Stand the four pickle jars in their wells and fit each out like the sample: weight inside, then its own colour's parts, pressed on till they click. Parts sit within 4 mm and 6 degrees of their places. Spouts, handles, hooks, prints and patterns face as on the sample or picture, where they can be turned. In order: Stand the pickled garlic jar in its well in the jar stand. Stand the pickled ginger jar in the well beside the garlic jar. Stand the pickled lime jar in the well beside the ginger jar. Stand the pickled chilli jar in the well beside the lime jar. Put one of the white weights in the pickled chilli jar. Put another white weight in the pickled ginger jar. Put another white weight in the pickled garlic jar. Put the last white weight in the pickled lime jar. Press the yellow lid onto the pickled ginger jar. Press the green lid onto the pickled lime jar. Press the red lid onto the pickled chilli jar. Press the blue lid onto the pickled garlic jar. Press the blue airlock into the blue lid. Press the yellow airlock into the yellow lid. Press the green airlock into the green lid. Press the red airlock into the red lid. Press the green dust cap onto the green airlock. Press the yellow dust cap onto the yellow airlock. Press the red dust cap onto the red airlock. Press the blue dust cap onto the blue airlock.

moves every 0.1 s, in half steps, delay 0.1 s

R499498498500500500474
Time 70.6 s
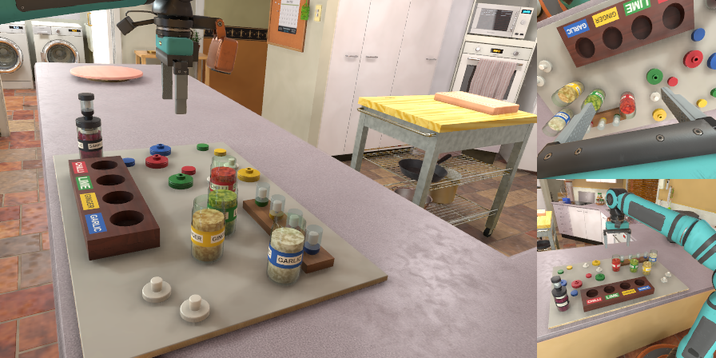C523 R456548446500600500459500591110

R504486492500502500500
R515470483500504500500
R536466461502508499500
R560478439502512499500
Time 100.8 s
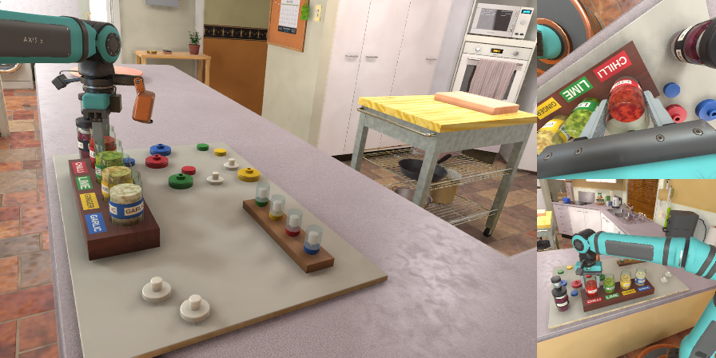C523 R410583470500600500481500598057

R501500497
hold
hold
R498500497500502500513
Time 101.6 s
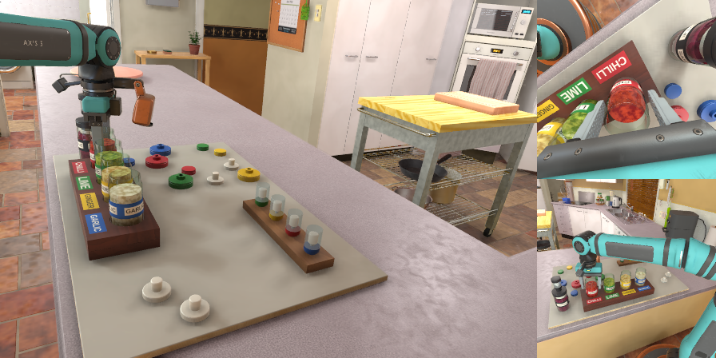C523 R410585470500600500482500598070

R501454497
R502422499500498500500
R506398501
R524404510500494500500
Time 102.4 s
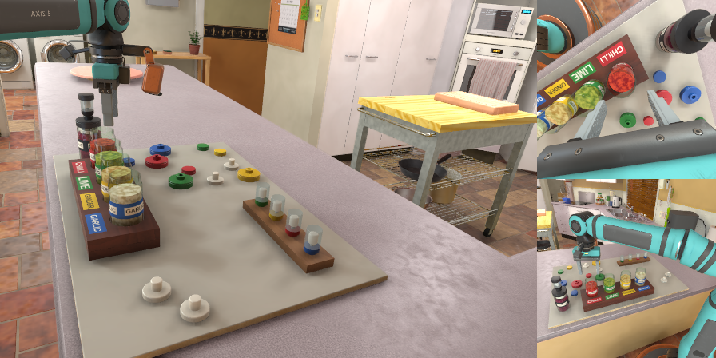C523 R417567473500600500478500598058

R623538558499486498500
R623542558501486497500
R621544560501486497500
R621542560502486499500
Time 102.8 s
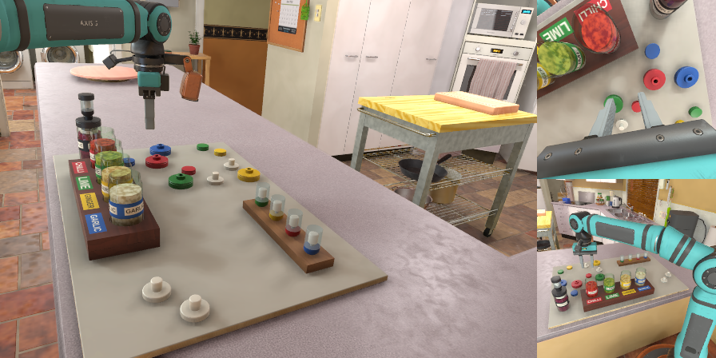C523 R437572483500600499471500596038

R621544560502486499500
R621544560502486499500
R621544560502484499500
R620546558500486500500
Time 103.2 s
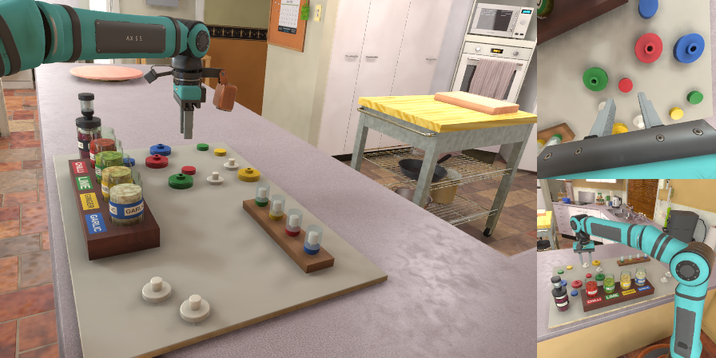C523 R457580493500600500463500593038

R619550556500486500500
R605552549500488500500
R583554540501488497500
R554544526
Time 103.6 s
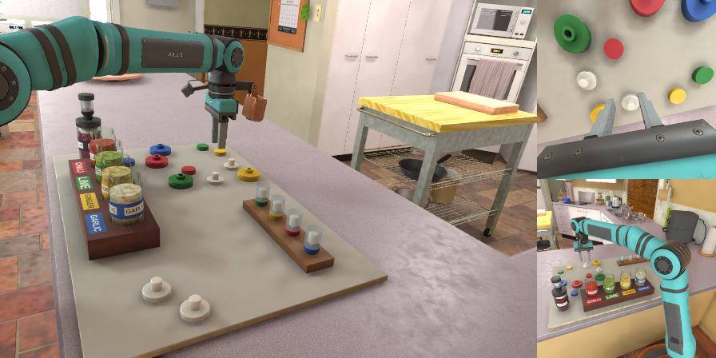C523 R477588503499600500456500590038

hold
R511508502502498499500
R501498497
hold
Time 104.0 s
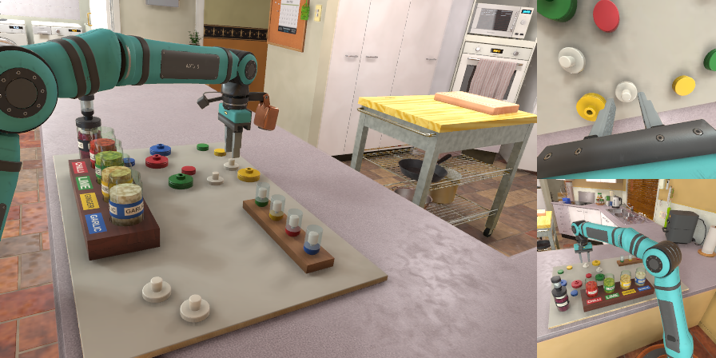C523 R484594507500600500452500588038

hold
R499512498
R499526498
R499530498
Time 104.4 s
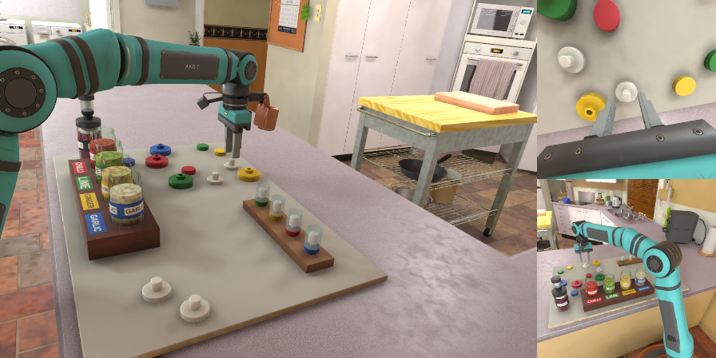C523 R484595506500600500452500588038

R499524498
hold
hold
hold
